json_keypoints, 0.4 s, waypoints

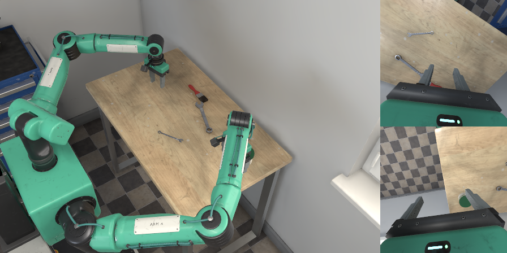R 658 -247 257, 0 0 -100, 0 100 0, 110. L 651 315 228, -1 0 -100, -28 96 0, 50. Camera 27 -885 1424, 37 55 -74, 83 -55 1
{"right": {"points": [658.1, -246.7, 376.6, 658.2, -311.5, 256.5, 658.2, -181.5, 256.7]}, "left": {"points": [652.3, 315.1, 347.7, 641.6, 349.0, 227.8, 661.0, 281.6, 227.6]}}

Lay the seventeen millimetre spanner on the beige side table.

{"right": {"points": [657.0, -252.1, 376.6, 656.9, -317.2, 256.6, 657.0, -187.2, 256.5]}, "left": {"points": [725.7, 258.1, 285.3, 704.0, 286.3, 165.5, 746.4, 230.4, 165.2]}}
